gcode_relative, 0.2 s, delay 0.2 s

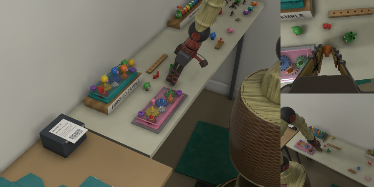R 472 -140 41, 34 -15 -93, -31 -95 4, 29. Base. Camera 247 1080 931, 23 -75 -62, -96 -28 -2

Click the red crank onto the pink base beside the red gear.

G91 G1 X7.6 Y-12.3 Z10.7 A-2.1 B-8.2 C-1.9 S19.4
